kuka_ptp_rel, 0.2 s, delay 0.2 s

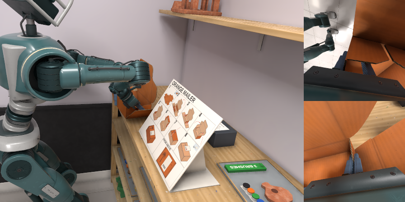R joints 91 10 -118 97 39 -76 116, 534 -30 859, 72 -13 -69, -18 -98 0, 3. L joints 67 39 -77 87 89 -79 127, 481 146 838, -10 -30 -95, 99 -14 -6, 42. Torso joints 374. Base. Camera -115 -1083 1408, 51 77 -37, 85 -53 8

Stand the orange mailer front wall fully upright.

R: GRIP(5.1)
L: GRIP(39.9)
